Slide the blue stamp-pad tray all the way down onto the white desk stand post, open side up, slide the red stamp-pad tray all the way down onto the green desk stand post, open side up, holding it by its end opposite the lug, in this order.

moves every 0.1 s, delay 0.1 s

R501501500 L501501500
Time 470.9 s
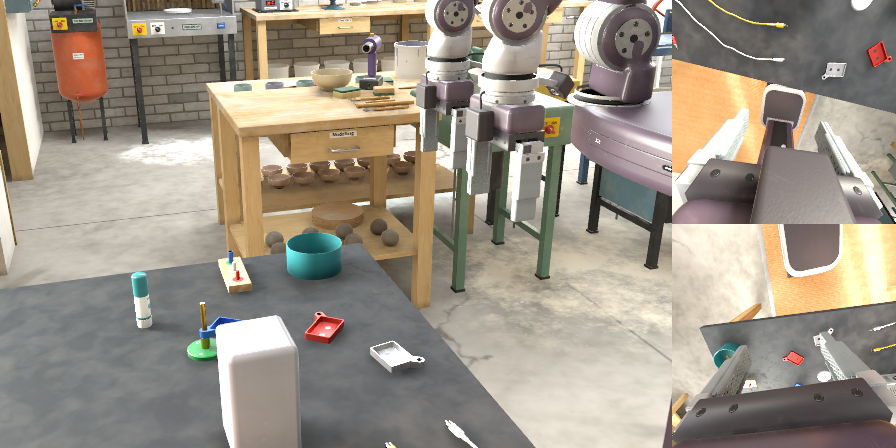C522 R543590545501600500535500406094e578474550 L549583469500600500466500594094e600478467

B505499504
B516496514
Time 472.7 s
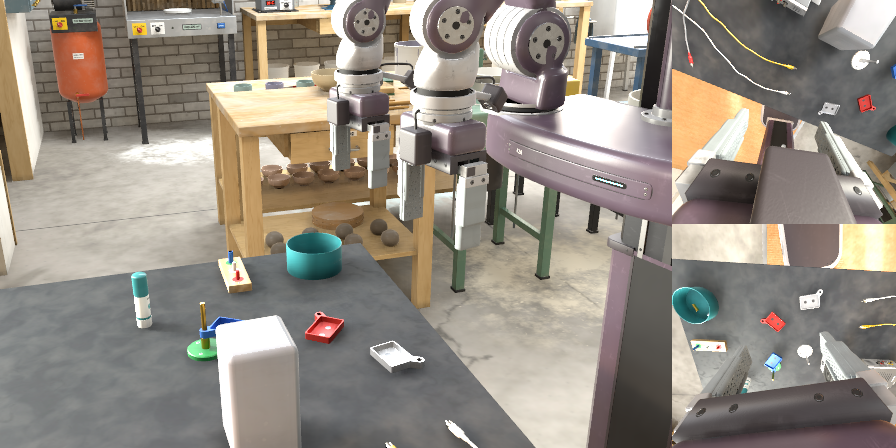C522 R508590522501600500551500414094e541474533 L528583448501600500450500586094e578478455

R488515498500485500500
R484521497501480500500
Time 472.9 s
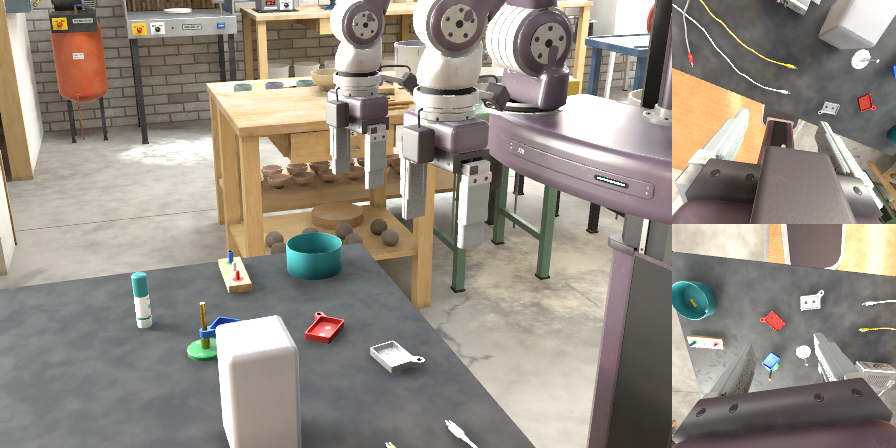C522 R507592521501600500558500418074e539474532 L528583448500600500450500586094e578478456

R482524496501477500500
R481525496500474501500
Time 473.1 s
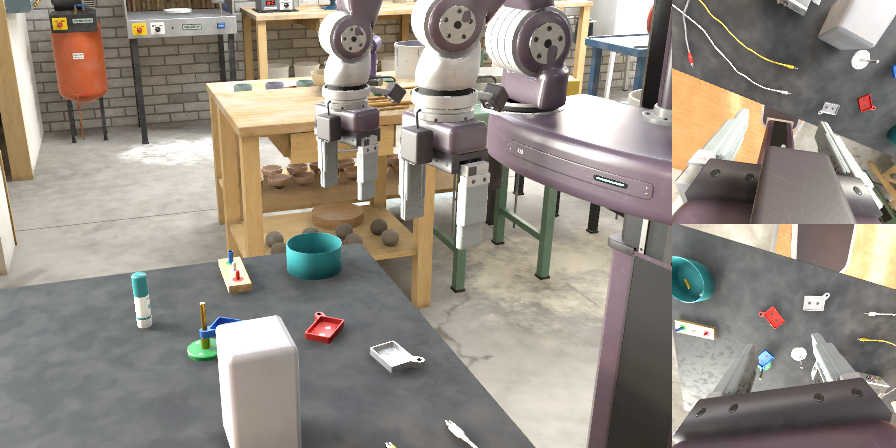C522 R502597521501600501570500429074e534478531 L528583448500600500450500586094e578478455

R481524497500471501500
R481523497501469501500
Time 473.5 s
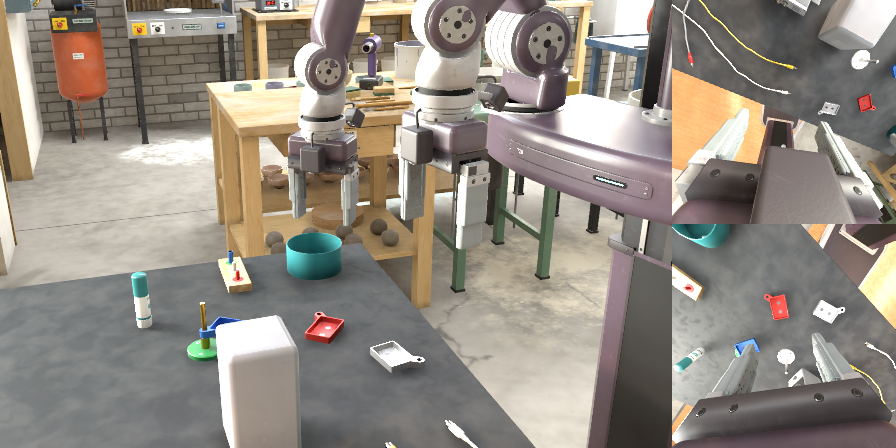C522 R493608519500600502594500467074e523487528 L528583448500600500450500586094e578478456

R481524496500465501500
R481524496500465501500
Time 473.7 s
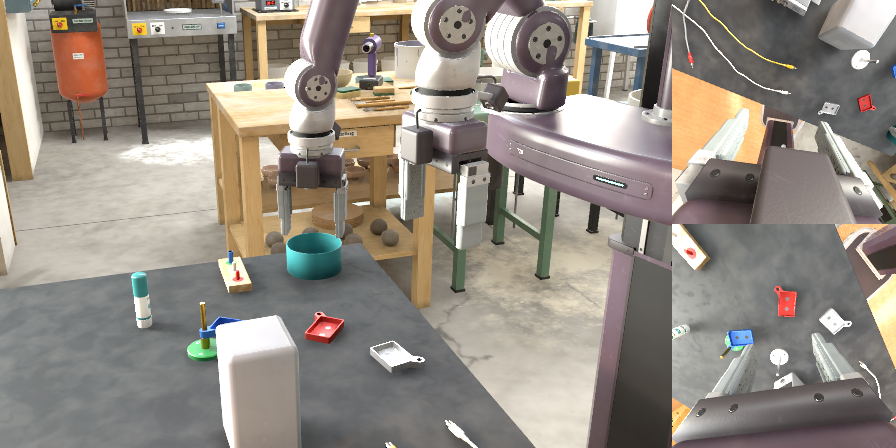C522 R489613518500600502600501493074e518492526 L528583448500600500450500586094e578478456

R481524496500464502500
R481524496500464502500
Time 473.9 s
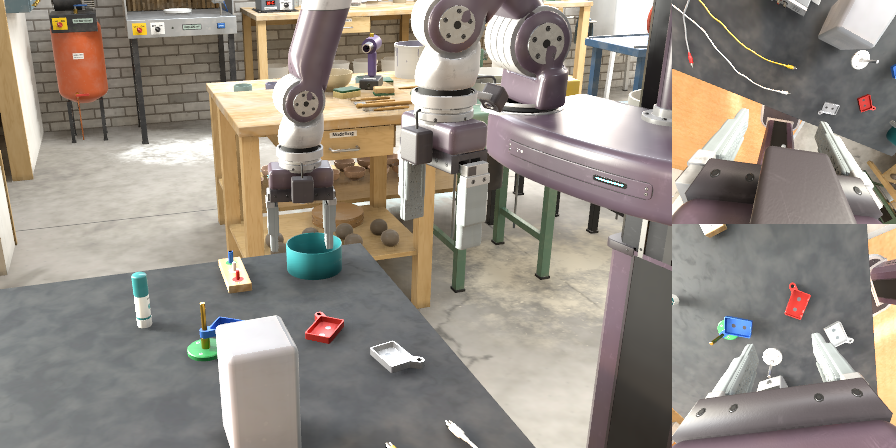C522 R485619517499600501598501520074e514497526 L528583448500600500450500586094e578478456

R480523496500465502500
R480523496500467502500
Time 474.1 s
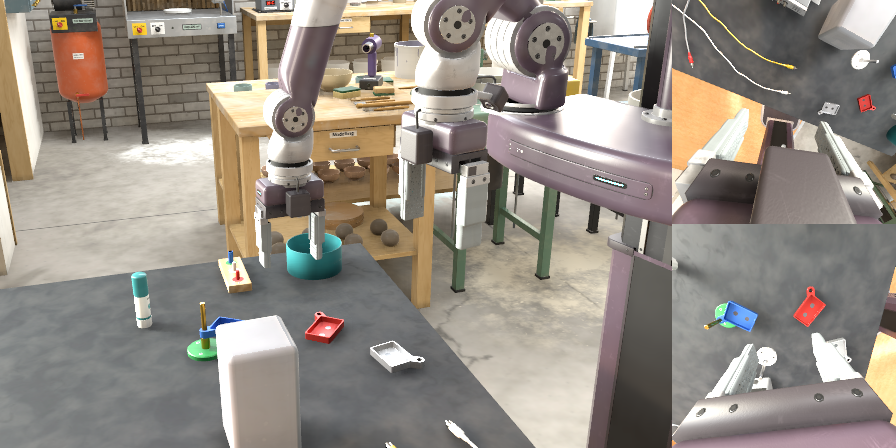C522 R480624516498600501589501546074e510503525 L528583448500600500450500586094e578478456

R481524496500468501500
R481525496500469501500
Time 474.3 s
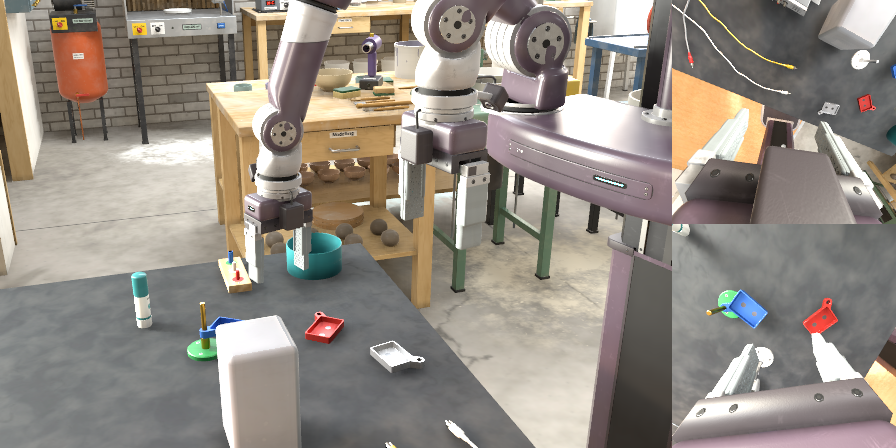C522 R475629515497600500575502567074e507508524 L528583448500600500450500586094e578478456

R481524496500471502500
R482524496500474502500
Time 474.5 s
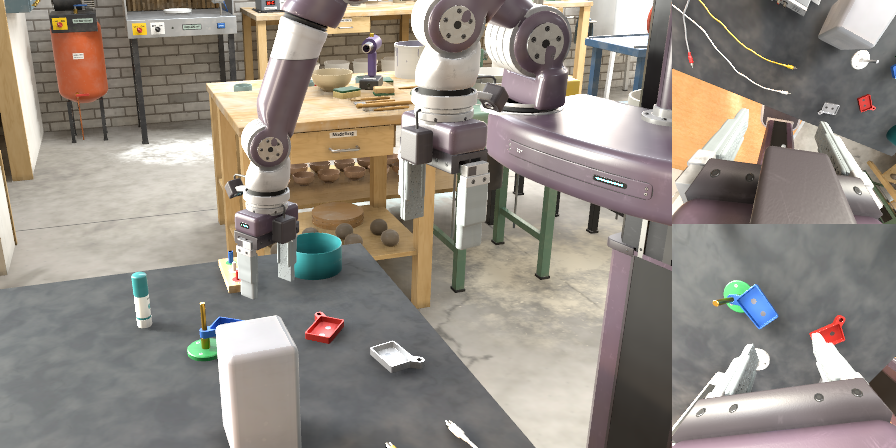C522 R471635515497600500557502582074e504515524 L528583448500600500450500586094e578478456

R482525496500477501500
R483526496499482501500
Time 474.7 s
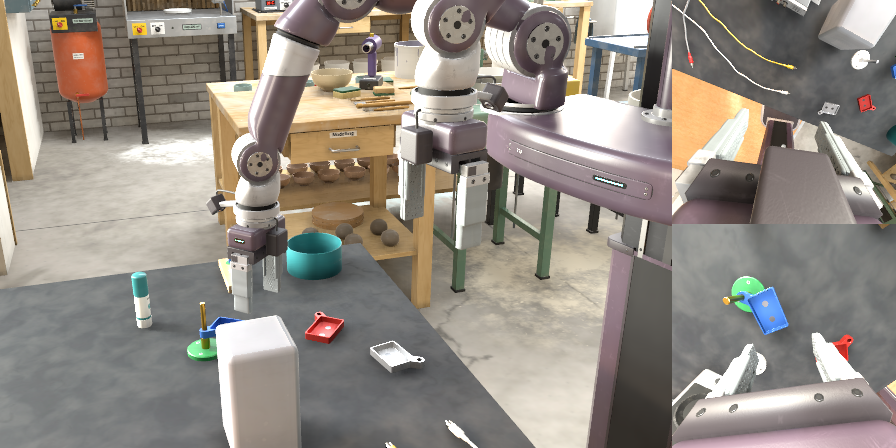C522 R467640514497600499540502591074e502521524 L528583448500600500450500586094e578478456

R487527497499487501500
R492524498500493502500
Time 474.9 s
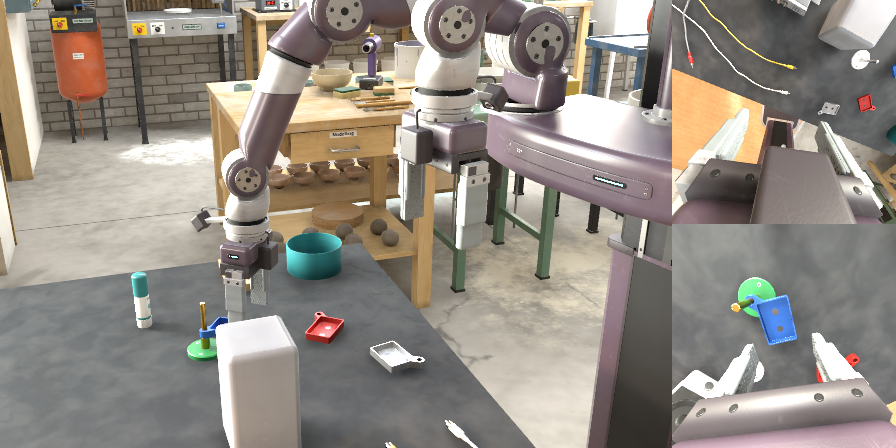C522 R463646513498600498529503596074e500528524 L528583448500600500450500586094e578478456

R498519499
R501511499
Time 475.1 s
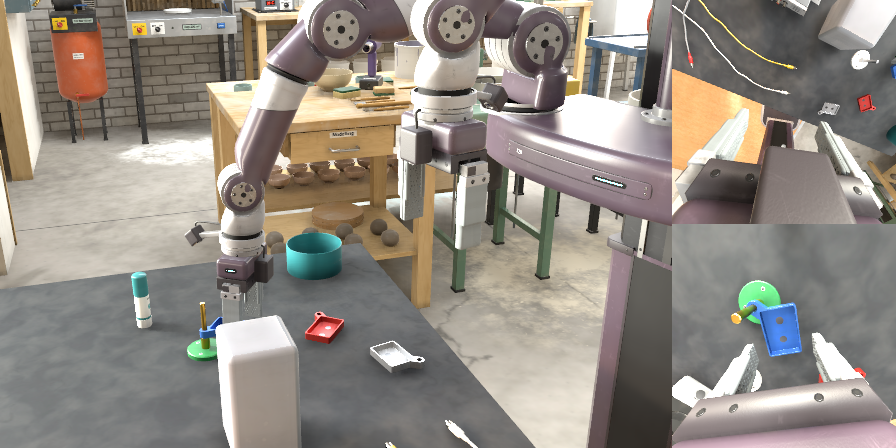C522 R462651513497600498525503597074e499534524 L528583448500600500450500586094e578478456

hold
hold
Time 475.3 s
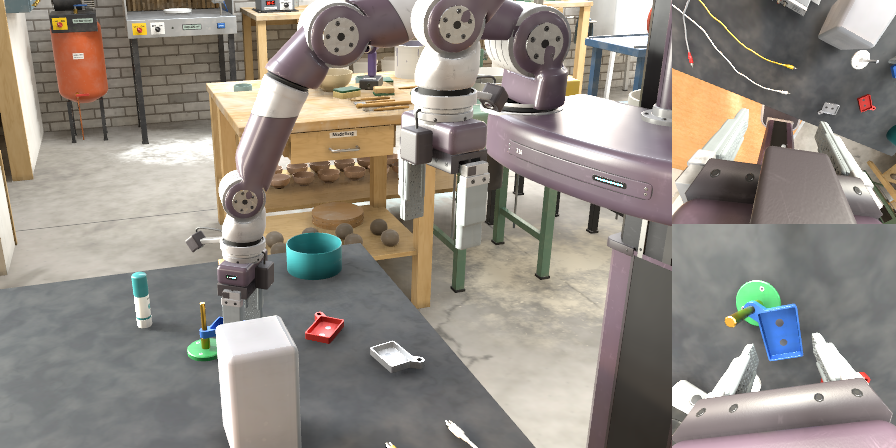C522 R462653513496600498525503597074e498536523 L528583448500600500450500586094e578478456

hold
R501502501500500500483
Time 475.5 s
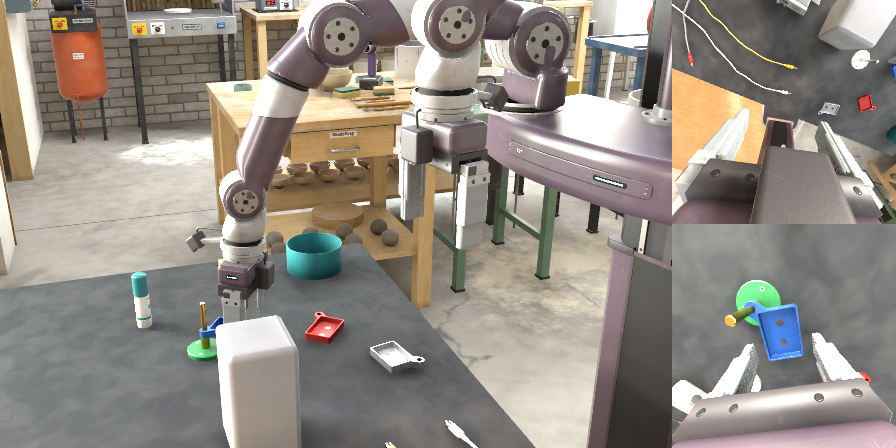C522 R462653513496600498525503597074e498536523 L528583448500600500450500586094e578478456

R501504501500500500460
R501503500500500500460
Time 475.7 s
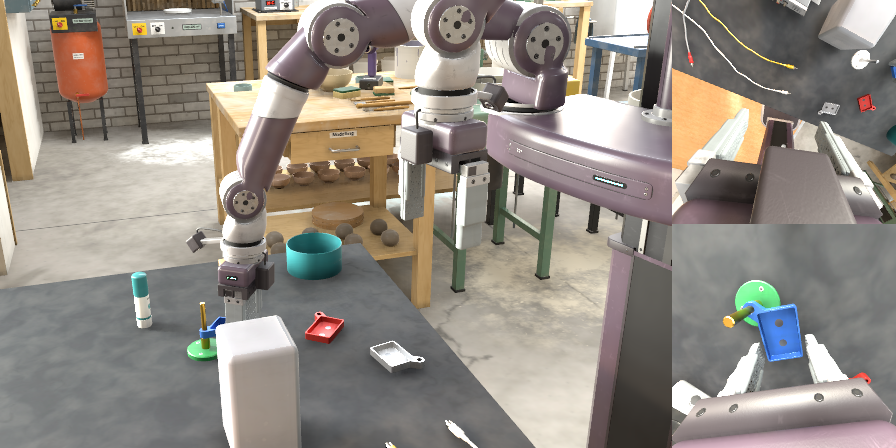C522 R462654513496600498525503597045e498537524 L528583448501600500450500586094e578478456

R501502500500500500490
R501502500500500500490
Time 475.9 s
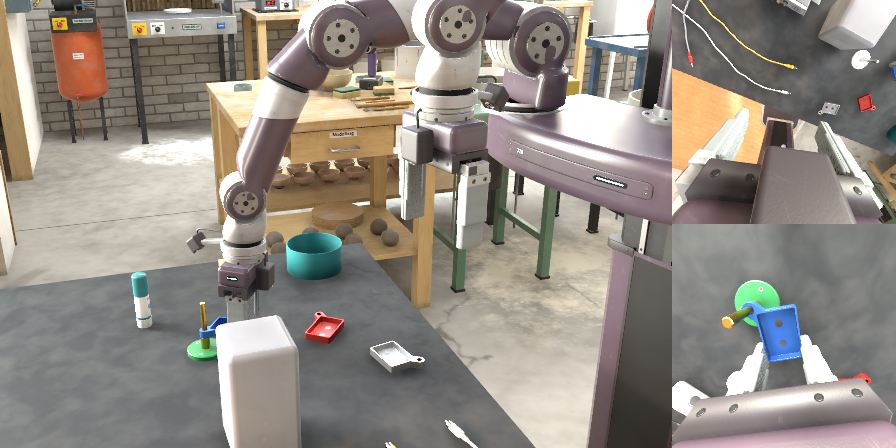C522 R462654513496600498525503597044e498537524 L528583448500600500450500586094e578478456

R501501500500500499490
R502496500501500498500
R502491500502500497500
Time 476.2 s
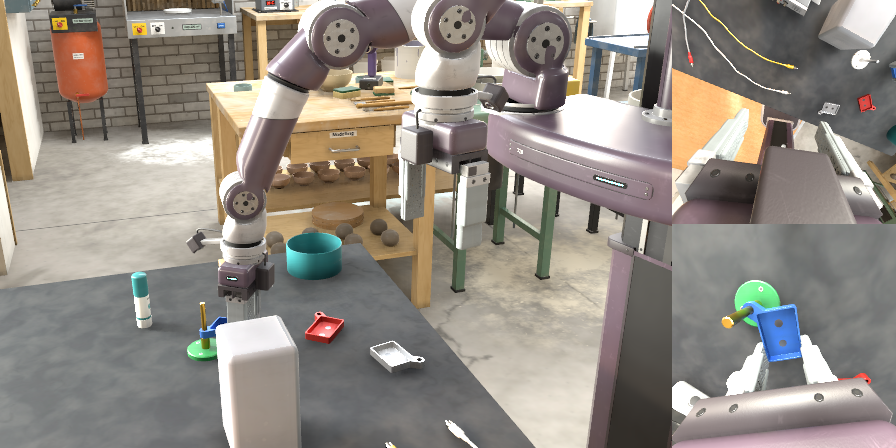C522 R462654513497600498525503597044e498537524 L528583448500600500450500586094e578478456

R501486500
R501483500500500499500
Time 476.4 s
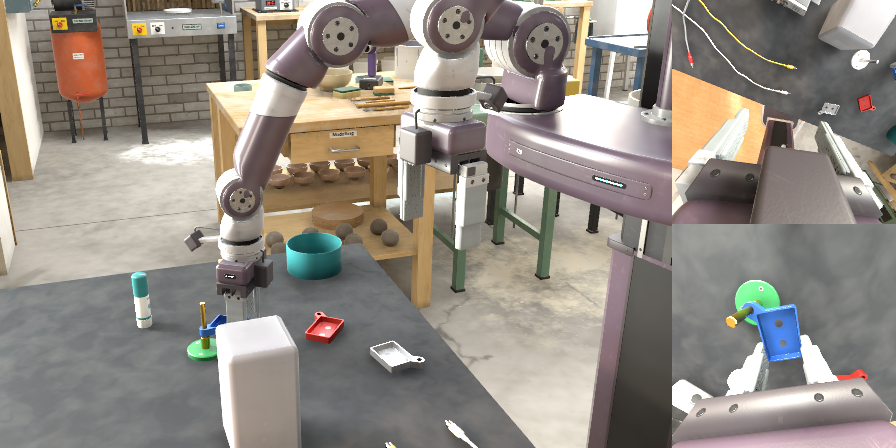C522 R462652513499600500525501597044e498536523 L528583448501600500450500586094e578478456

R501480500500500499500
R501478500
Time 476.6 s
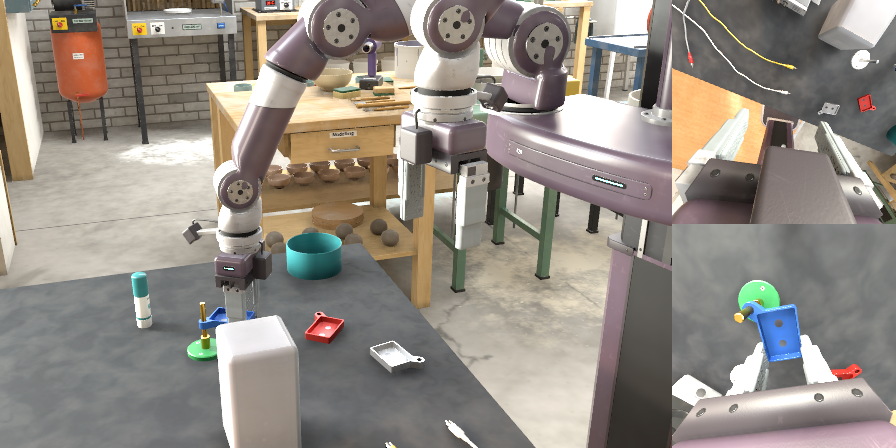C522 R462648513500600500525500597044e499533523 L528583448501600500450500586094e578478456

R501477500
R503478499
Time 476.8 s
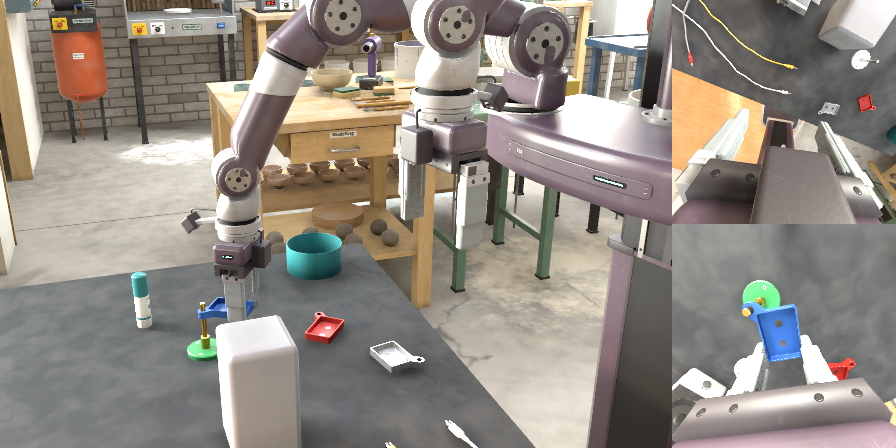C522 R462643513500600500525500597044e499528524 L528583448501600500450500586094e578478456

R510481492
R519485484
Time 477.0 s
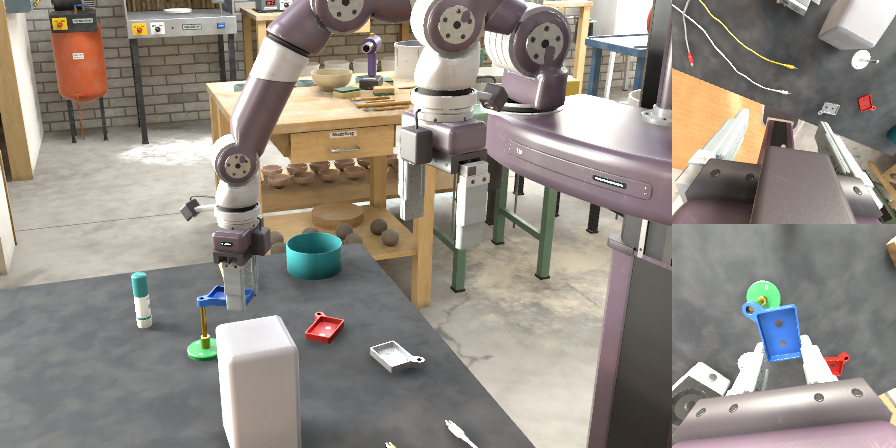C522 R462638513500600500525500597044e500524524 L528583448501600500450500586094e578478456

R527491478
R533496473
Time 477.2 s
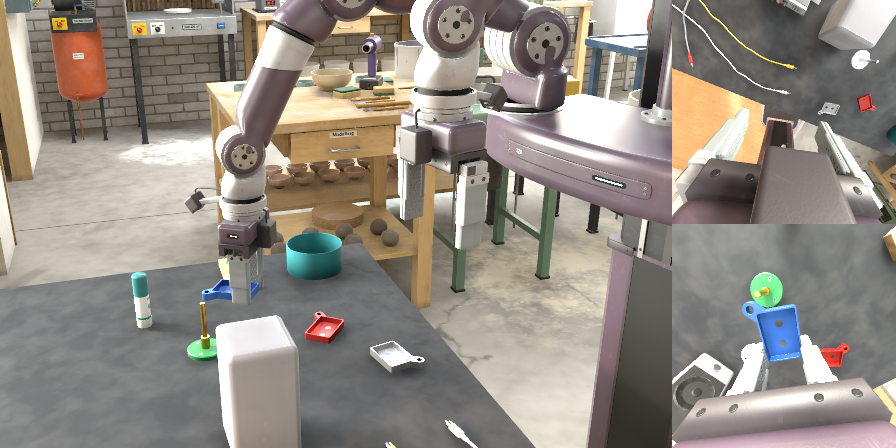C522 R466634510500600500525500597044e503519521 L528583448501600500450500586094e578478456

R535499471
R535501471
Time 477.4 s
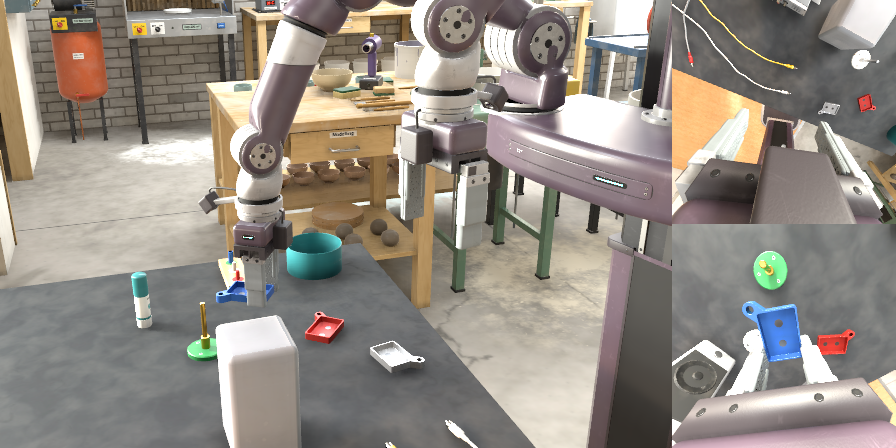C522 R473633504500600500525500597044e506516517 L528583448501600500450500586094e578478456

R533504473
R529506476
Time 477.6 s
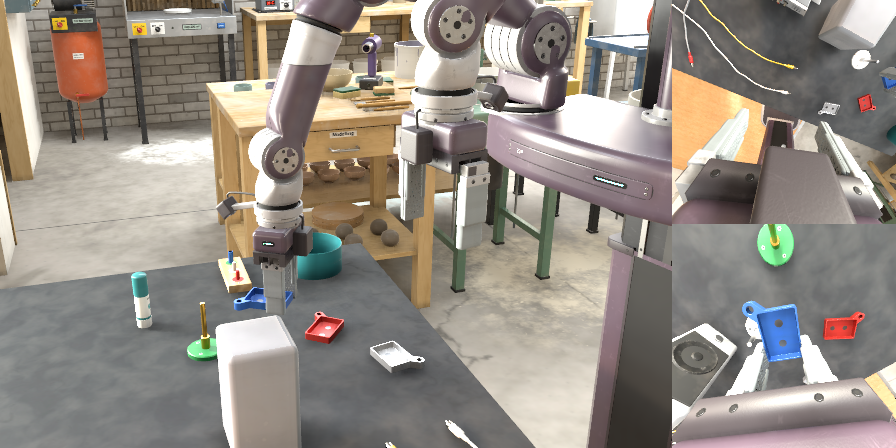C522 R480633497500600500525500597044e509514512 L528583448501600500450500586094e578478456

R523509482
R514510488
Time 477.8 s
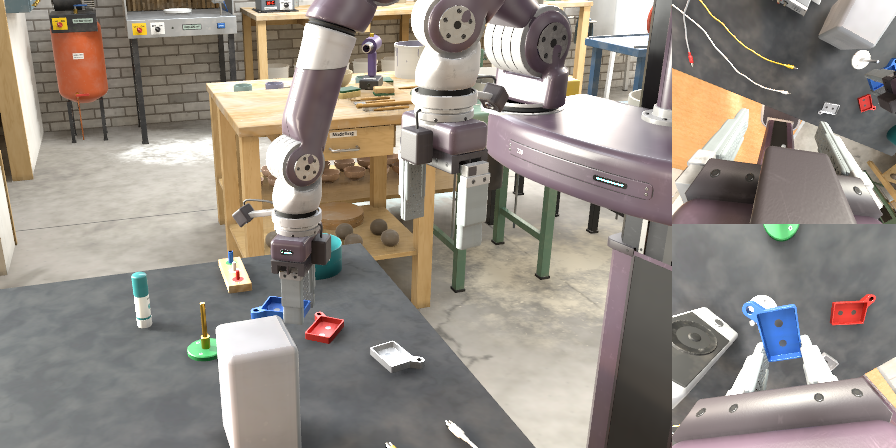C522 R487634492500600500525500597044e512514507 L528583448501600500450500586094e578478456

R507507495
hold
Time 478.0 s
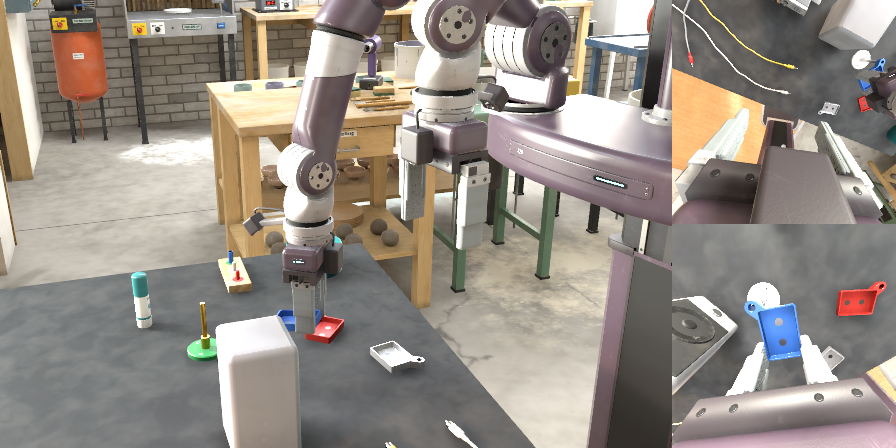C522 R490636489500600500525500597044e513516505 L528583448500600500450500586094e578478456

hold
hold
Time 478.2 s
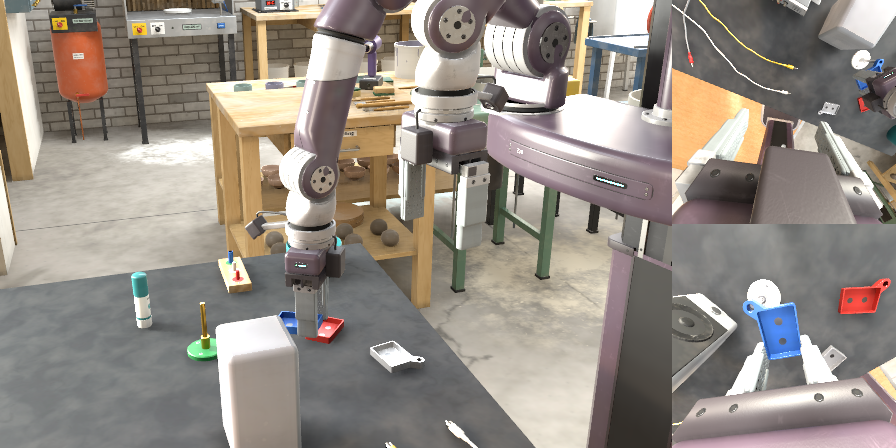C522 R490637489500600500525500597044e513516504 L528583448501600500450500586094e578478456

R501500500500499500500
hold
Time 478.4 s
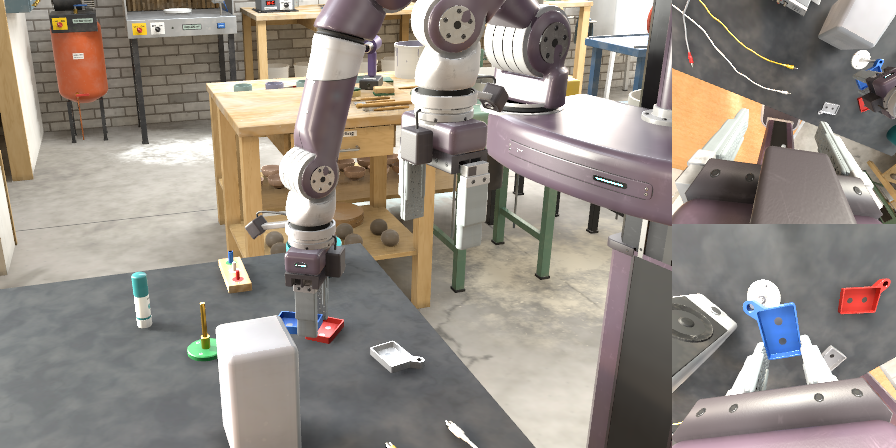C522 R490637489500600500525500597044e513516505 L528583448500600500450500586094e578478456

R501502500
R501504500500500502500
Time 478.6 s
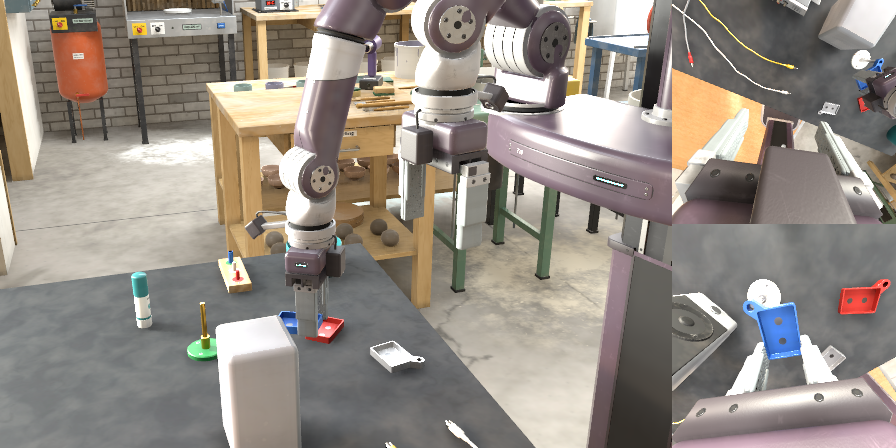C522 R491637489500600500524500597044e513516505 L528583448500600500450500586094e578478456

R500504500501500503500
R500504500501500502500
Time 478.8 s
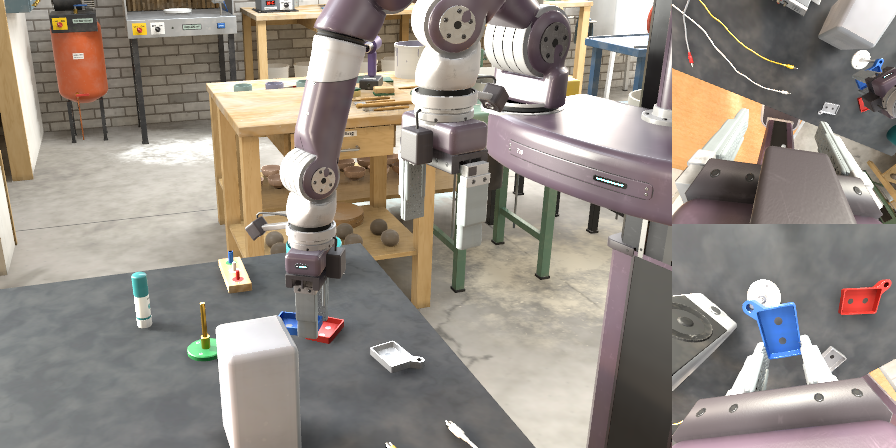C522 R490637489499600500524500597044e513516504 L528583448500600500450500586094e578478456

R501504500500500502500
R501502500
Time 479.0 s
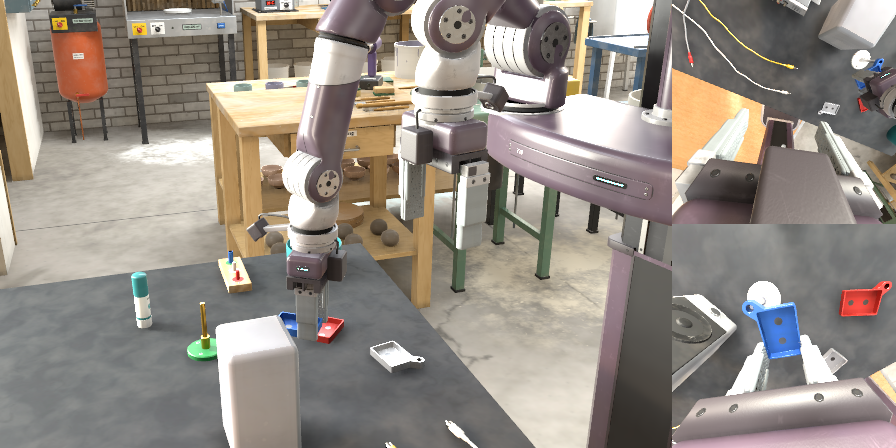C522 R490638489498600501524500597044e514517504 L528583448500600500450500586094e578478456

hold
hold
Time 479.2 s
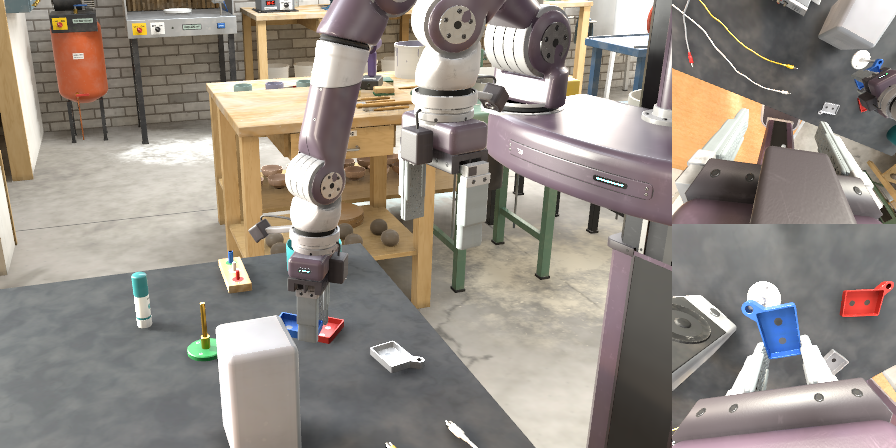C522 R490639489497600501524500597044e514517504 L528583448500600500450500586094e578478456

R500498501500500497500
R501496501500500494500
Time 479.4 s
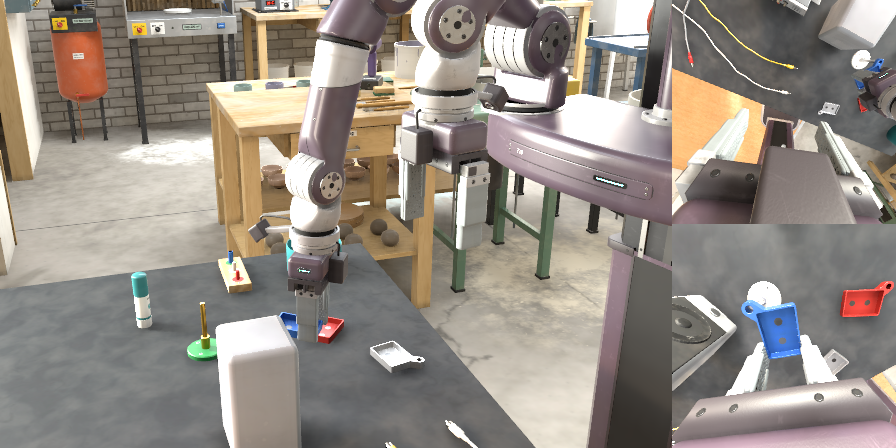C522 R490639489497600501524500597044e514517504 L528583448500600500450500586094e578478456

R501495500499500493500
R501495500498500494500
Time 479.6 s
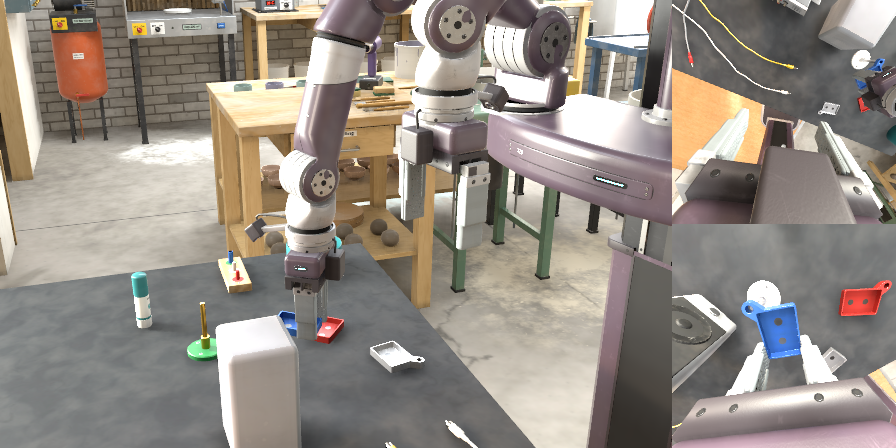C522 R490638489501600501524499597044e513517504 L528583448500600500450500586094e578478456

R501497501499500496500
hold
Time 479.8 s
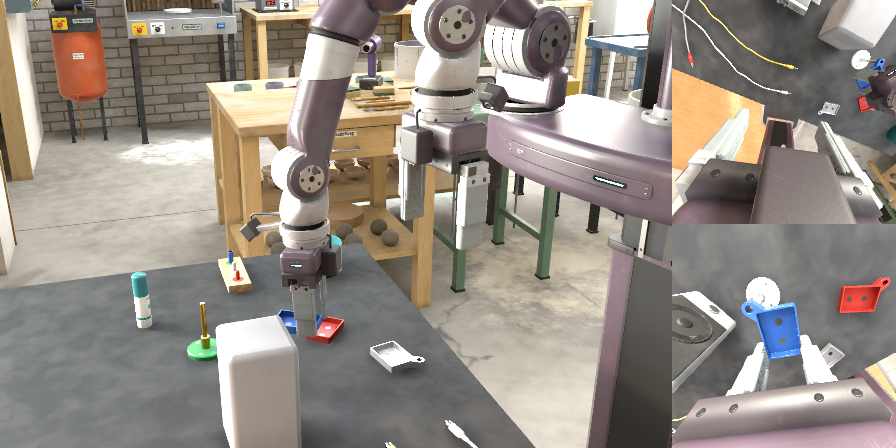C522 R490636489506600499524499597044e512517506 L528583448500600500450500586094e578478456

hold
hold
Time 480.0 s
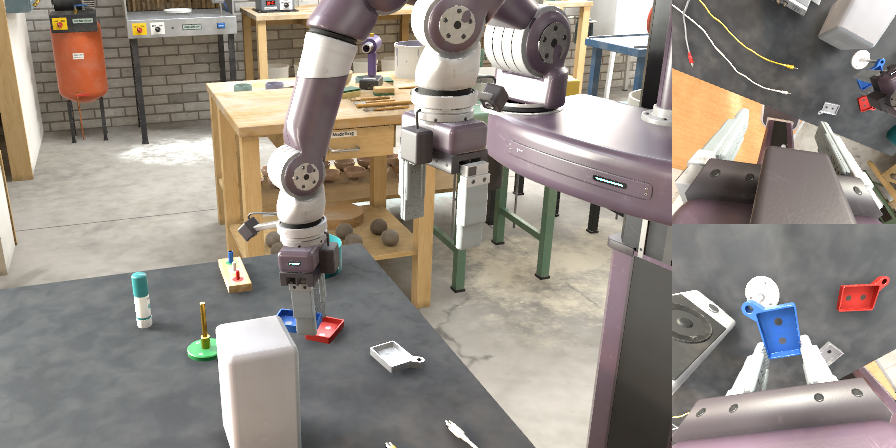C522 R490636489507600499524499597044e512517506 L528583448500600500450500586094e578478456

hold
R501501500
R502501500
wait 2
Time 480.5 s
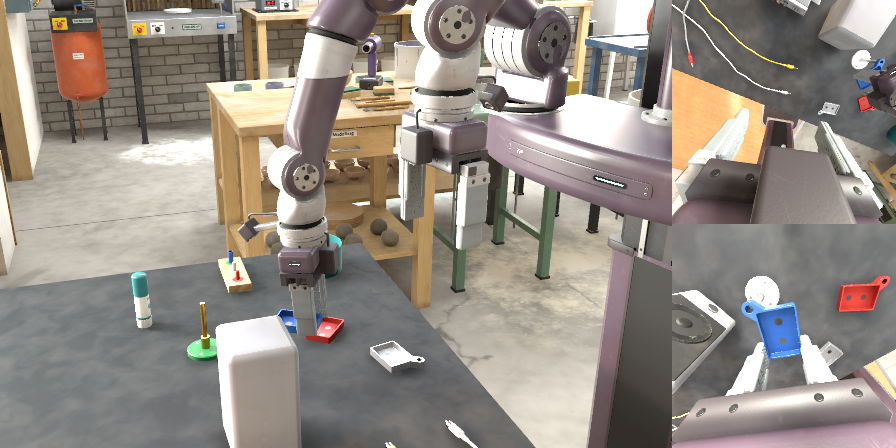C522 R490636489507600500524499597044e512517506 L528583448501600500450500586094e578478456

hold
R500501500
R500502500
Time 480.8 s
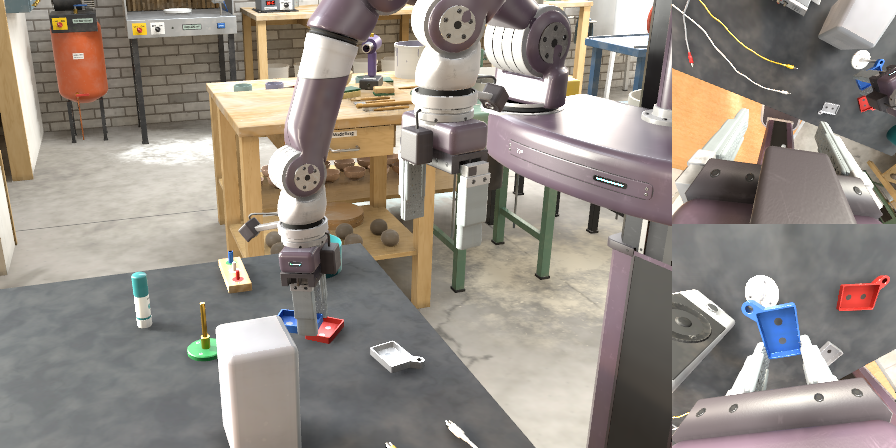C522 R491636489507600500524499597044e512517506 L528583448500600500450500586094e578478456

R500502500
R501503500
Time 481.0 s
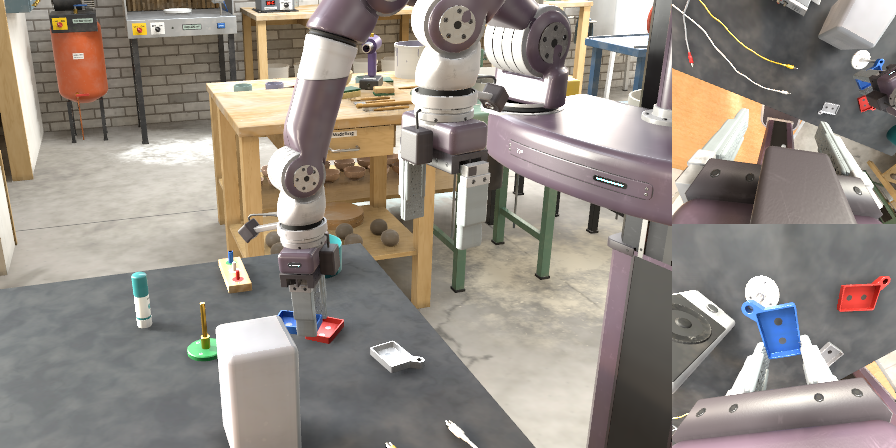C522 R490637489507600500524499597044e512517506 L528583448500600500450500586094e578478456

R501503500
R501503500
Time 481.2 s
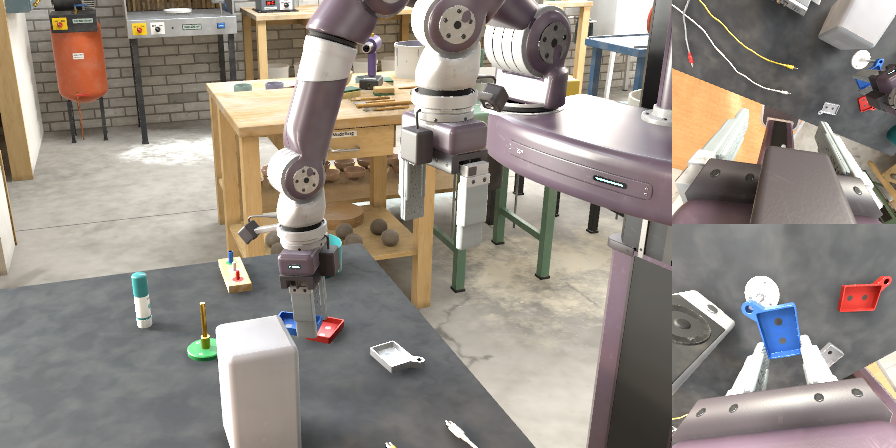C522 R490637489507600500524499597044e511518506 L528583448500600500450500586094e578478456

hold
hold
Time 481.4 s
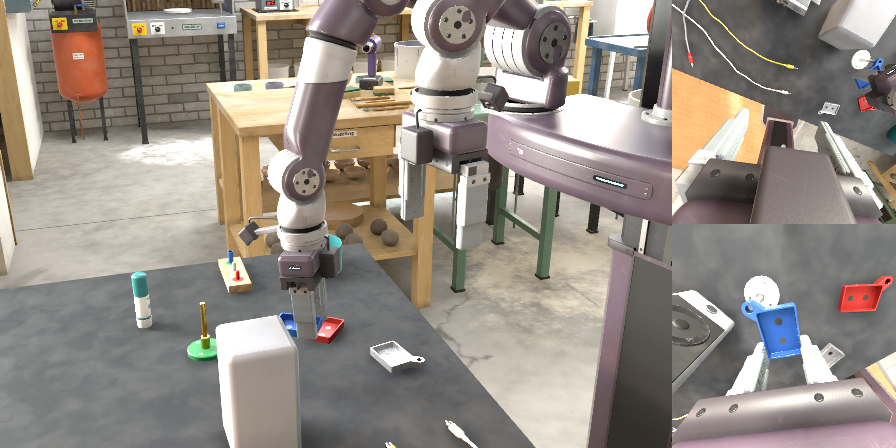C522 R490638489507600499524499597044e511518506 L528583448500600500450500586094e578478456

R501501500
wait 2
R501507500499500500500
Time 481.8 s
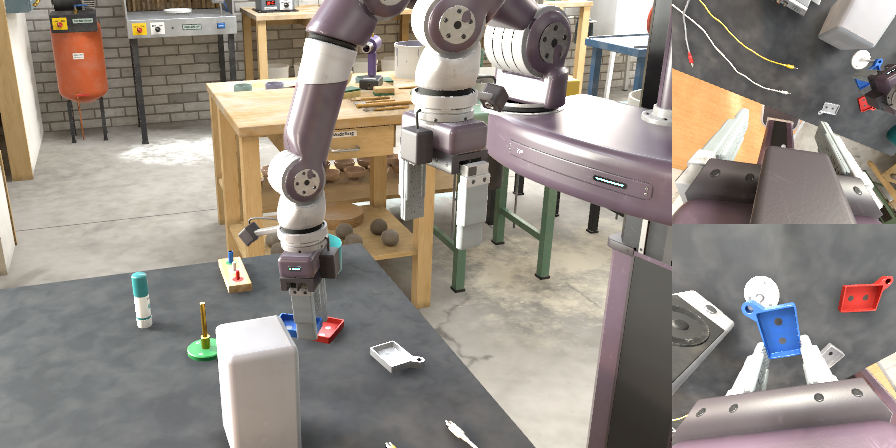C522 R490638489507600500524499597044e511518505 L528583448500600500450500586094e578478456

R501513500
R501516500
